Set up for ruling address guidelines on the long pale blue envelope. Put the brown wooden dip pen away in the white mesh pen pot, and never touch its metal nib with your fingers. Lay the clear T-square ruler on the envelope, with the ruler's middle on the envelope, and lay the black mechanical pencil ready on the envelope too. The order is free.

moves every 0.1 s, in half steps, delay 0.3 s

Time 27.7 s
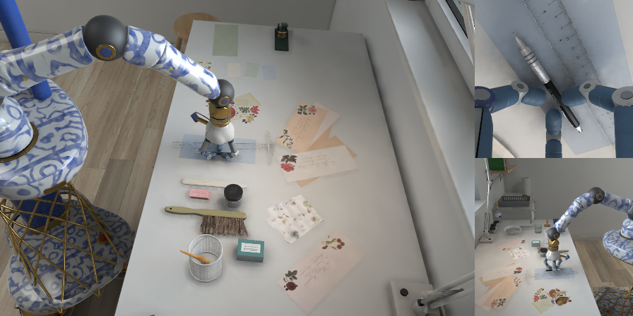C550 R497737450500600500588500548021t500481633i516509632m484509632e434625432

R491440500i507504500
R484428496
R474424494500500500500t500499500
R470426494
R473440495
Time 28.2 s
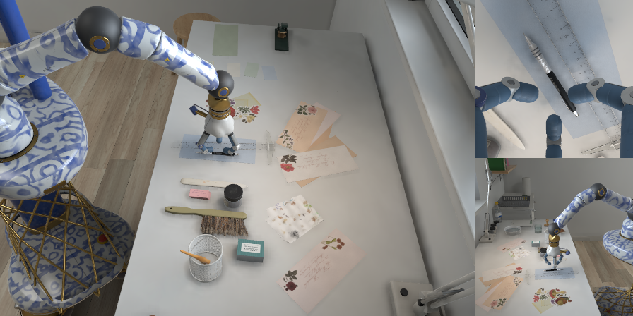C550 R496728450500600500588500548038t500472633i523513632m477513632e431619432

R482460495
R490480497
hold
hold
hold
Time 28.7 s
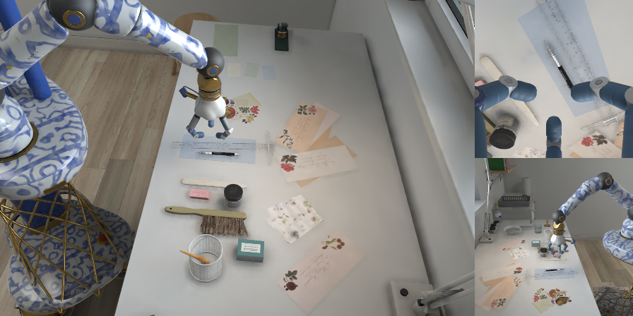C550 R490711448501600500588499548041t500471633i525514633m476514633e423604429

hold
hold
hold
hold
hold
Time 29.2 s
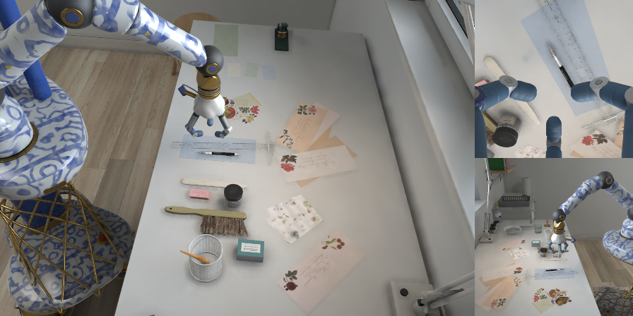C550 R489711448500600500588500548041t500471633i525514633m476514633e423604430

hold
hold
hold
hold
hold
